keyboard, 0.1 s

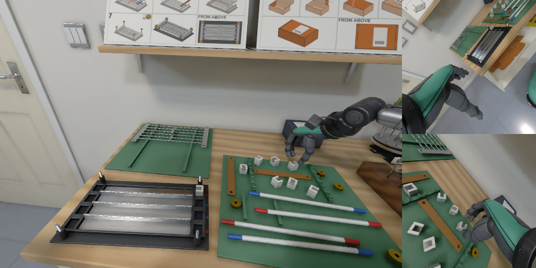R 316 323 436, -1 100 -1, -21 1 98, 28, tips 15 25 125, 24 68 125, 7 68 125, -10 40 66, -22 39 59. L -403 186 47, -1 100 0, -42 -1 -91, 96, tips 15 12 123, 21 -106 124, 4 -106 125, -13 -107 122, -28 -104 102. Base. Head -6 14. Camera 1197, 1 49 87, 100 -3 0

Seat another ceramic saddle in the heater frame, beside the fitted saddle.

R> f3
